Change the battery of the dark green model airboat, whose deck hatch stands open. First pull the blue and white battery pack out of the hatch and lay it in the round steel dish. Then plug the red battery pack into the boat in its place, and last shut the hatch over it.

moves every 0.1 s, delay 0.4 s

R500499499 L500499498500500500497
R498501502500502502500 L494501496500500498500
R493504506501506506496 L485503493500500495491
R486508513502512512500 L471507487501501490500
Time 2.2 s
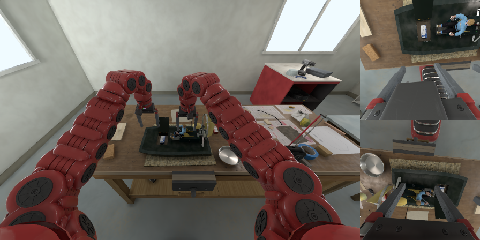C541 R510620368500600500400500500080e537557327 L459618372500600500600500500080e443556326

R479511519502517517500 L458510482501501486494
R475513524502520521500 L448512477501501482500
R473514527501522523495 L443514476501501480489
R472514529500523524500 L442516478503501480500
R473513530500523524500 L444518481505500480477
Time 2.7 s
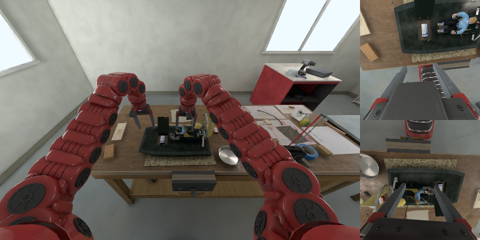C541 R506623372489599502401489511076e539560329 L451621369509600500600491499065e432561322

R472513530500523524500e509522506 L451515493508498480500e442516473
R473512530500523523495 L460511509511496481469
R474511529500524523500e504513503 L478502530511495484500e469500502
R475511528500524522500e505532501 L498495549511494488483e491496523
R477510528500524522500 L519491559508495491500
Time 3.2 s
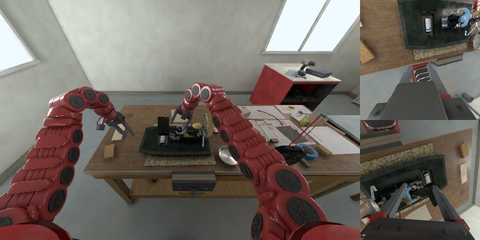C541 R495629385459591509418459541071e545571333 L428628362537593505593463497031e404573309

R479511527499524521496e501531497 L534488563507495493500
R481510526499524520500e498519496 L544489557505496494500e531495543
R483508525499524518500e495514496 L548489550505496496500e535502537
R484508522499524517500e493517495 L545493538504497497500e534506530
R486508521499524516495 L537496527503498498500e529502523
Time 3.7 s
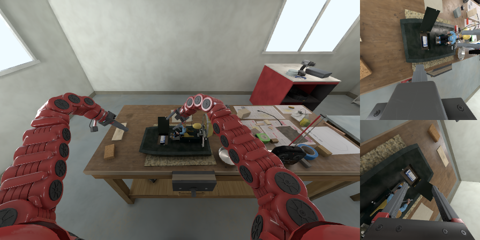C541 R484635397439575525452440564062e547581334 L426628380553582520584446498000e399571317

R488508520499524515500 L525497517e521498516
R489506520499524514500 L514498508
R490506517499524513500
R492505515498524512496
R492504513498523512500
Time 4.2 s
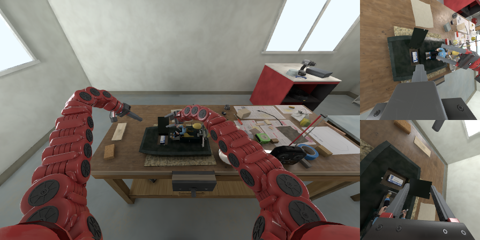C541 R477639407434561545491435575057e544588331 L442626396557578526581442498000e411572329

R493503512497523511500
R494503510497523511500 L502498498
R494502508496523511496
R495502505496523510500
R496500504496523509500
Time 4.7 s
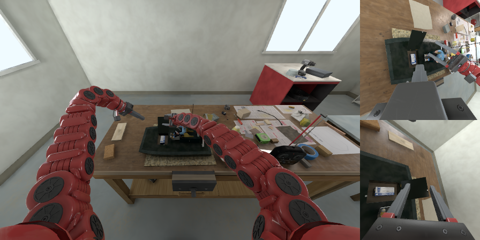C541 R473642414442552563528440575053e536589329 L443625397557578526581442498000e412572329

R497500502495523509500
R497496501495523509500
R498496499495521508500e459484494
R499494498495519507497e469488494
R500495496495516506500e478493495
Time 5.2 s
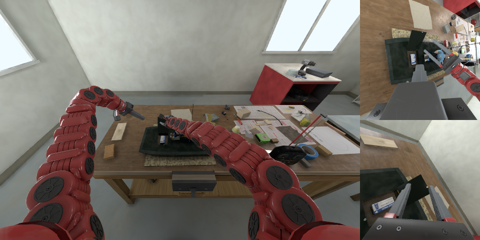C541 R470643417457548576559451564049e521584327 L443625397557578526581442498000e412571329

R500495495495516506500e482496495
R499494492494517507500e482497495 L502499497
R499493489492520508500e482496494
R498491486489522509500e483492494
R497489483488522511500e486495497
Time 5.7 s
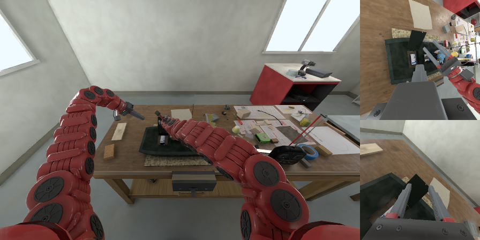C541 R469641417473550582579462549046e509579324 L443625397557578526581442498000e412571329

R495486481487521512500e496500498
R494485478486520512500e501510500
R494482477486520512500e498511501
R493481476486519512500e491513501 Le502500501
R495483479488517510500e487513501 Le501499501
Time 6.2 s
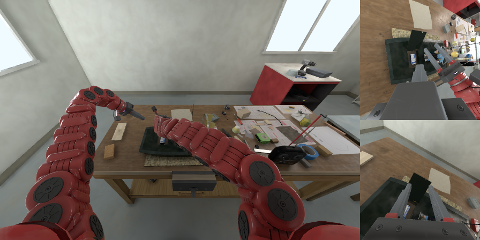C541 R468638412490560580594480527046e504576321 L444625397557578526581442498000e412572329

R497488483490513508500e487510501 Le502499503
R500492490e491506501
R501495496498504502500
hold
hold
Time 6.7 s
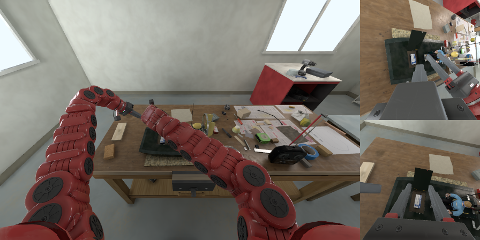C541 R465631403498573568600498505046e502581320 L444625397557578526581442498000e412571329

hold
hold
hold
R502498498 L502498497
R503497498 L502497496
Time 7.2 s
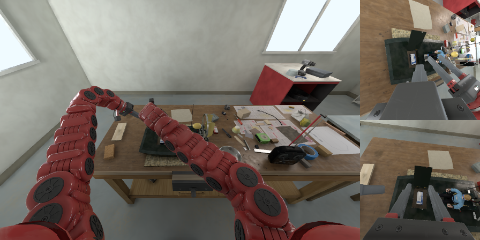C541 R465631403499575567600500501046e500582320 L444626397557578526581442498000e412572329

L502497495
hold
hold
hold
hold
R501500498 L502501498
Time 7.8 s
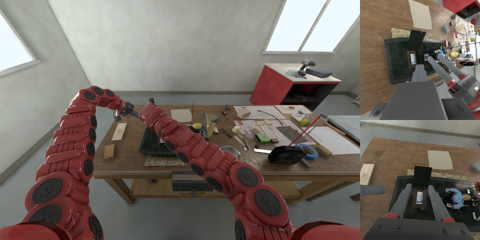C541 R465630402499575567600500501046e501582320 L444625397557578526581442498000e412572329

R501505498e498506502 L501505498e502504502
R501512498e498513502 L501512498e502511502
R501520499e498521502 L501520498e502520502
R501527499e499527502 L502527498e502528502
R501532499e499531502 L502532498e502533502
R502534499e499533501 L501534498e501534502
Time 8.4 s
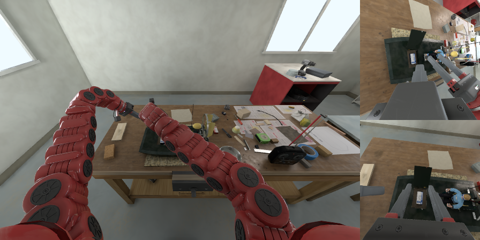C541 R465631402499575567600500501046e500583320 L444626397557578526581442498000e412573329

R502530498e499530501 L501530498e502530502
R502528498e499529501 L501528498e502528502
R501528498e499529502 L502527497e502528502
R501527499e499529502 L502527497e501528501
R501527499e498529502 L501527498e501528501
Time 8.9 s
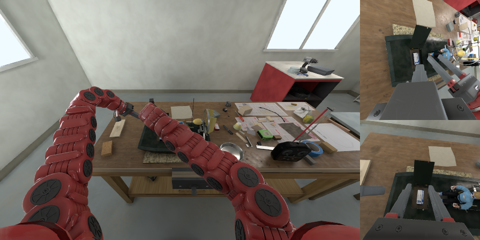C541 R465632403499575567600500501046e501584320 L444627397557578526581442498000e412574329

R501527499e499529502 L501528498e502528502
R501529498e499529501 L501528498e502530503
R502528499e499529501 L502528498e502530502
R502525499e499528502 L502524498e502527502
R502518499e499523502 L501519498e502520502
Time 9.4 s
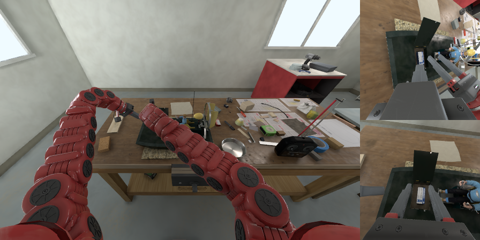C541 R465631403499575567600500501046e500583320 L444626397557578526581442498000e412574329

R501510498e498515501 L501510498
Re498507501 Le502504502
hold
R501500499
hold
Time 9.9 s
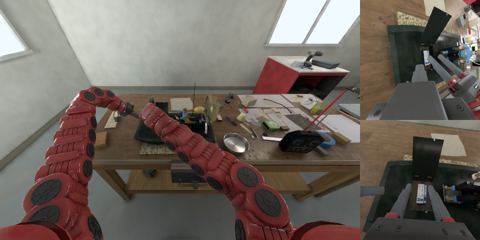C541 R465630402499575567600500501046e501582320 L444625397557578526581442498000e412572329

hold
hold
R504509498500501500500 L506508500
R507519498501502500500 L511519502500501500500
R509528498 L518530504
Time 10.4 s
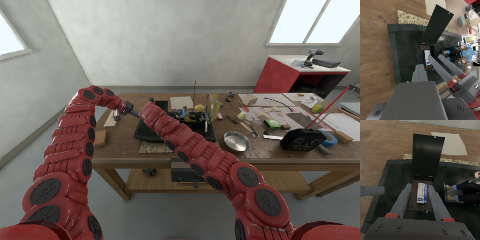C541 R465630403499575567600500501046e500581320 L444625397557578526581442498000e412571329

R509530498 L520534505500502500500
R507527499500501500500 L518532504
R503523499 L514527503
R501520499 L510520502
R501518498 L506514500
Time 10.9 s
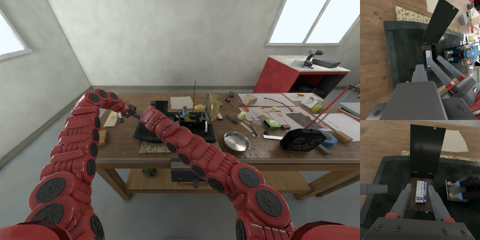C541 R467638402500574567600500500046e502586320 L448633398557578525581442497000e415577331

R501513498 L506510499
Re499508502 L506508499
hold
R501501501500500500460
R501501501500500500460
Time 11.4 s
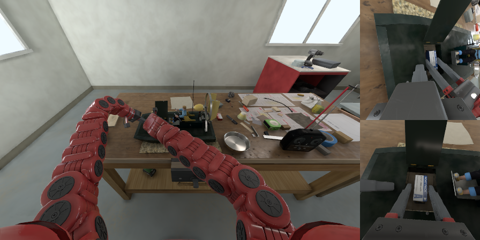C541 R468647403501574567600500499046e502590321 L451640400557578526581442496000e418582333

R502501500499500500460
R500501500499500501466
hold
R500499500
R500497500
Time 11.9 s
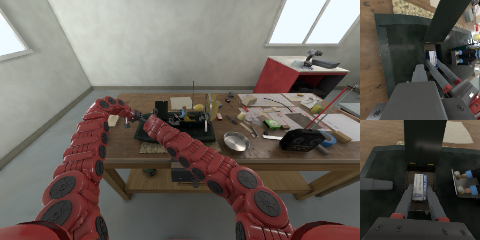C541 R468647403501574567600499499033e501592321 L451641401557578526581442496000e418583334

R500494500
R500492500 L507508499
R500490500
R500487500
R500483500 L506508499
R500479500
R500476499
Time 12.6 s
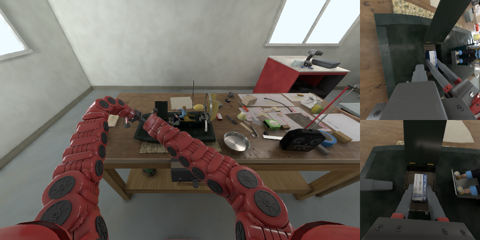C541 R468647403501575566600500499033e502591321 L451641400557578526581442496000e418582333

R502480500
R500485501
hold
hold
hold
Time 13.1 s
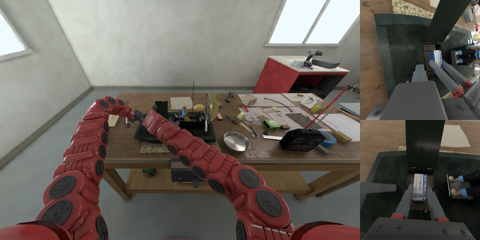C541 R468640403501574567600500499033e502587321 L451641401557578526581442496000e418583334

R502499500
hold
hold
R502488497499502502500 L502497497
R504478494498505506500 L498485495499501500500
R508472488494512512500e503497499 L493469493500502501500
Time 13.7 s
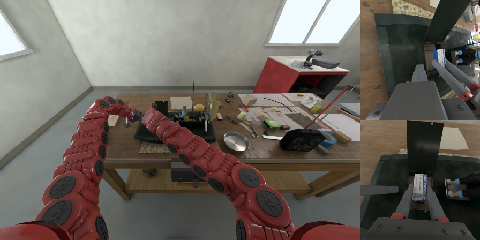C541 R468638403501574567600500499033e502586321 L451641401557578526581442496000e418583334

R512474481491518517500 L488457490502505502500
R513477477489523520500 L488458489506511505500
R514481476488525521500 L492468489510519509500
R515482477487526521500 L497481492513524512500
R515484476487526520500e503494504 L502489493513527513500
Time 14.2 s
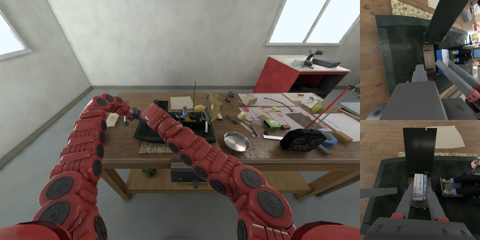C541 R470630399499578563599511488033e503584319 L449633398557578525582443494000e416578331

R516484476486527519500e509488505 L502493494514528513500
R516483476486528519500e516484508 L502494493513528513500e509483504
R517484477486528519500e523481510 L501494493513528513500e509482502
R518485478486528519500e528481511 L501494495513528513500e510483502
R519488479485528518500e532482511 L501494496513528513500e511488503
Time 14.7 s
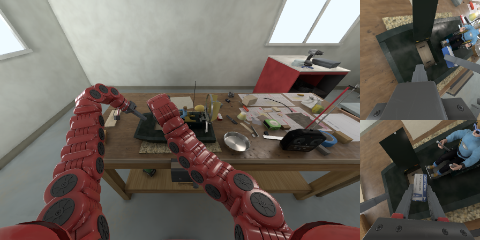C541 R475622390494587549580534451033e504584319 L447625396552583521582459459000e418573332

R521489480485529518500e538481511 L502495496513528513500
R522490481485529517500e542480511 L501495497513528513500
R523491482485529517500e544481510 L502496498512529513500e511484500
R523492483484529517500e544484510 L502496498512529514500e511483500
R524493484483529516500e544487509 L502496498511529514500e511486500
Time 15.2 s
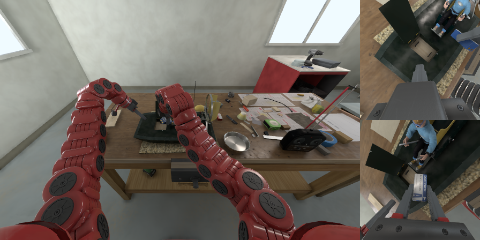C541 R482617382487593535543537418033e515576322 L447622394543588518562485423000e421569333

R524494484483529516500e543490509 L503496499512529514500
R525495485483529515500e541493506 L504497501511529513500
R526495487483530515500e542494504 L506499501511529513500
R527495488483529514500e544492503 L507500501510527512500
R527495488483529514500e545492500 L506501501508522510500
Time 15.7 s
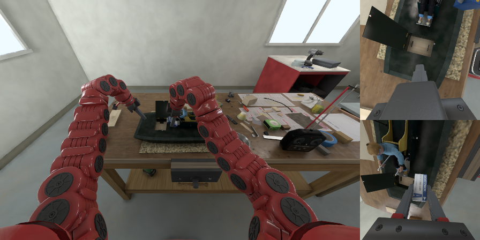C541 R491613375477595522497522402033e533569324 L447621394533593517526509404000e425566333

R528495488482529513500e543496501 L505501501506516508500
R528496488482529513500e541497498 L503500500503509505500e506499500
R529498489481529512500
R529498490481529511500e537504498
R529498491481529510500e536501496 Le502496502
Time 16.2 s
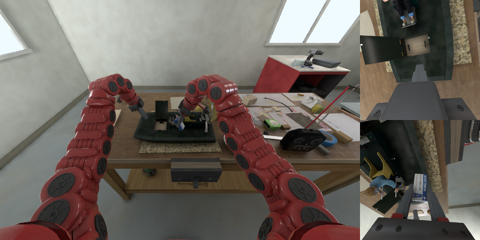C541 R502612370465593512455494411033e551567324 L449622395524595519487523403000e431567333

R530499490481528509500e535500494 Le501498502
R531501490481528508500e534505494
R531500491480528508500e532508496
R531503491480528507500e531509495
R532503492480528506500
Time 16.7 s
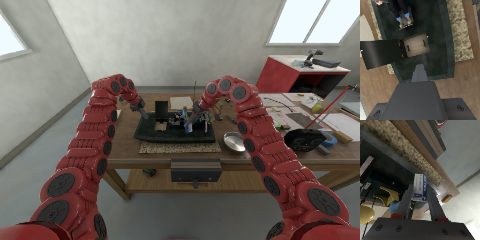C541 R514611366453588504426464443033e567568322 L449622395523595520484524404000e431567333

R533503493480528506500e531501492 Le501498501
R533505493480527506500e531500492 Le500499501
R534505494479527505500
R533505496480527505500
R533506498480528504500
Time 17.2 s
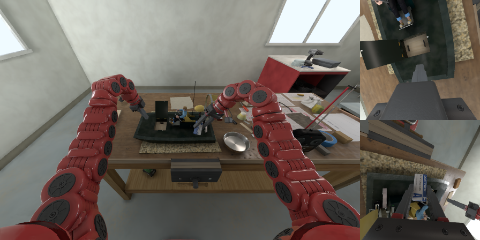C541 R527613363445583501417445490033e579571318 L450622395523595520484524404000e431568333

R533507499481528504500
R534508500481528504500
R535507501481527504500
R535507502481527504500e523500495
R536509503481527503500e521503497 Le501498502
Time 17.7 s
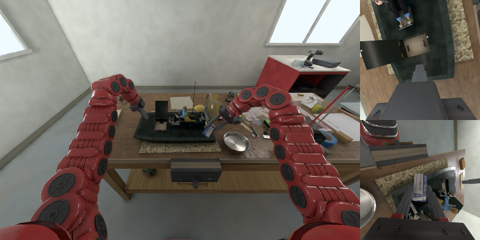C541 R541616362439579500427444539033e591571315 L449622395523595520484524404000e431567333

R535509504482527503500
R536509505482527503500
R535509505482527503500e518496497
R535510505482528503500e517501499
R534510506483528503500e517507497
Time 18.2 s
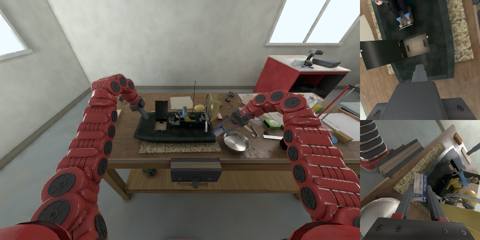C541 R556620364435576504454456577033e601572312 L449621395523595520484524404000e431567333

R534511505483527503500e516507499
R533511505483527503500e514501499
R533515505484527503500e514505500
R532518505484526503500e512505501
R524522503488520502500
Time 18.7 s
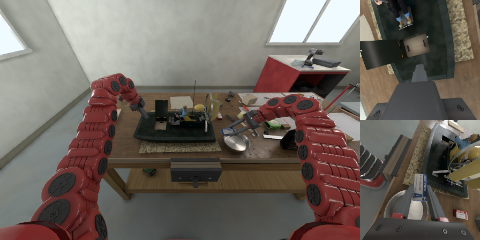C541 R571624367434574511491478597033e609572310 L449621395523595520484524404000e431567333

R516524501492513501500
R507516501
hold
R500501499
hold
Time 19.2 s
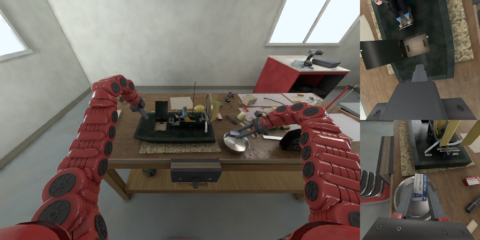C541 R583633369435574517524499597033e614575310 L449622395523595520484524404000e431567333

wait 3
R498498498 L499499500
L498499500
hold
R498498499500500501500
hold
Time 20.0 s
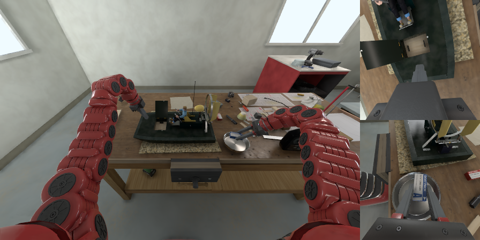C541 R584635369435574517526500597033e614576310 L449622395523595520484524404000e431567333

hold
hold
R502508494
R505517490
R506525489
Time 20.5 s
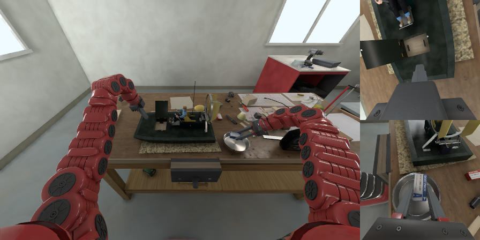C541 R584635369435574517526500597033e614576310 L449622395523595520484524404000e431567334

R504525491
R501523495
R500519497
R499512498
R499505499501500500519
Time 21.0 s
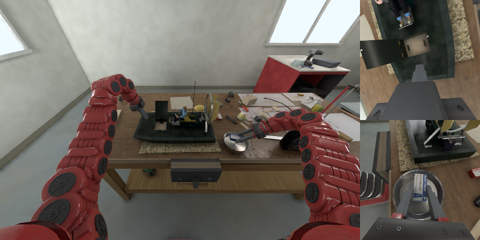C541 R585641367435574517526500597033e615581308 L449622396523595520484524404000e431567334

hold
hold
hold
hold
hold
